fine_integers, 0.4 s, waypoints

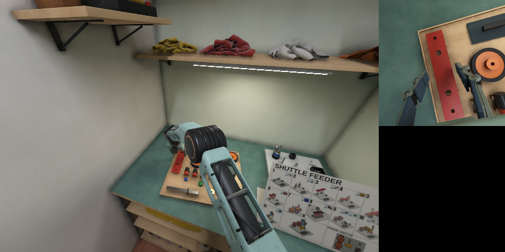R 616 453 75, 41 6 -91, 15 -99 0, 67. Base. Camera 3 165 755, 78 28 -56, 33 -94 0
61623,45251,7550,-30325,-2260,-6539,6677,0,0,0

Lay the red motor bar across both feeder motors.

61739,45272,4231,-30331,-2259,-6529,6677,-2,3,0
